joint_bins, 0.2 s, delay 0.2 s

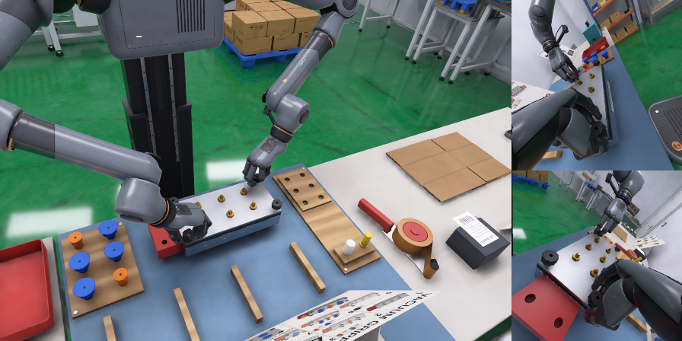R joints 47 56 -83 108 88 -34 -47, 423 -81 98, 0 0 -100, -9 100 0, 35, tips 17 21 123, 26 72 125, 6 72 124, -13 40 66. L joints 11 79 -71 130 40 -21 -5, 306 177 101, -1 0 -100, -34 94 1, 35, tips 17 -21 123, 26 -72 125, 6 -73 124, -13 -40 66. Torso joints 859. Base. Camera 937 -230 821, -62 39 -68, 46 88 9

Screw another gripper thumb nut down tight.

138 106 130 103 142 79 66 93 128 128 128 128 128 128 128 128 128 128 128 128 74 82 168 127 65 94 185 95 128 128 128 128 128 128 128 128 128 128 128 128 128 128 128 128
